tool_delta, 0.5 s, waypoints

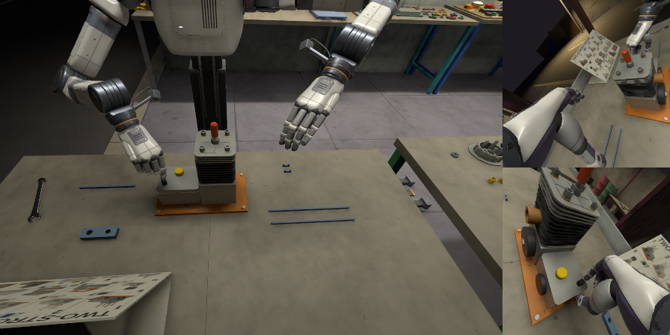R -241 503 458, 3 100 -3, 70 -4 -71, 17, tips 15 27 124, 14 75 127, 6 43 74, -10 40 66, -21 39 59. L 133 354 459, -11 98 -13, 64 17 75, 96, tips 15 19 119, 21 -112 121, 4 -112 122, -12 -113 118, -28 -111 98. Base. Camera 626, 3 72 69, 100 -5 0

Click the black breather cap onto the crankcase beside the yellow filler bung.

R500500501502500500496t500499500i501492498m500500500r500500499l500500500 L500501501500500501500t500500500i500500500r500500500l500500500 B500501500
